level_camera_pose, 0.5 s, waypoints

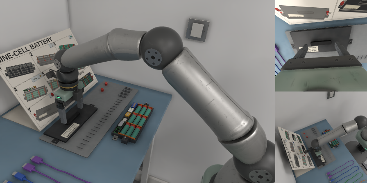R -217 531 642, 0 100 0, 36 0 93, 94. Camera 1379, 4 54 84, 100 -8 0
R446633410500600500536500593094

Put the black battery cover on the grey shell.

R445638410500600500536500593094
